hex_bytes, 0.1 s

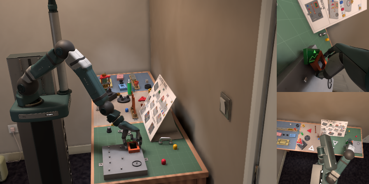R -59 821 1341, 8 90 -43, 99 -2 15, 32, tips 13 14 124, 15 78 125, 6 45 63. Base. Camera 867, -1 36 93, 100 4 0

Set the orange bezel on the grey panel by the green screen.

7FB8017F4800800800D27800800800800800800800800800800800800
